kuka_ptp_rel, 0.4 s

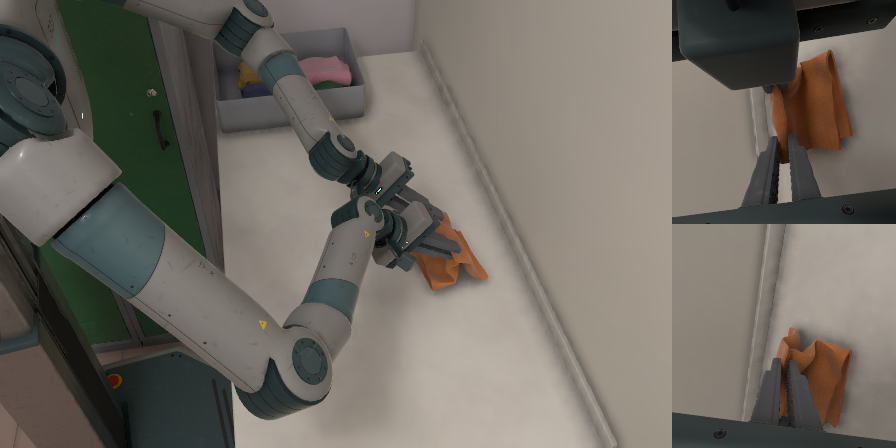R joints 36 31 -69 95 -2 -58 -14, 700 -143 81, 76 7 -64, -64 5 -76, 8. L joints 55 13 -97 85 3 -57 3, 701 -59 86, 73 -23 -64, -65 5 -76, 12. Torso joints 937. Base. Camera 258 -855 1029, 20 65 -73, 95 -30 -1

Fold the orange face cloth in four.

R: PTP_REL {A1 0.09, A2 -1.87, A3 -0.34, A4 -3.67, A5 -2.83, A6 1.21, A7 -0.02}
R: GRIP(4.5)
L: PTP_REL {A1 -1.54, A2 0.02, A3 0.94, A4 -3.56, A5 -3.56, A6 4.71, A7 2.14}
L: GRIP(6.6)
